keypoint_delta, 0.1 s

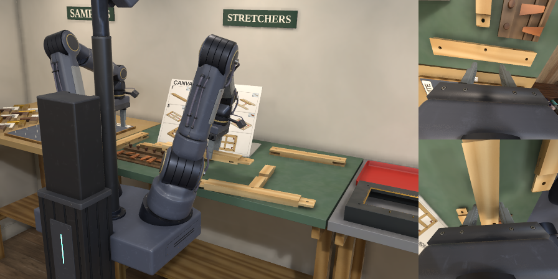R 22 492 1413, -16 98 8, -44 0 -90, 45. L -375 471 1686, 0 100 0, -44 0 -90, 50. Base. Camera 560, 1 30 95, 100 -2 0

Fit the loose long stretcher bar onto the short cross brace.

R562500510499501490509502507 L500500500 B500500500
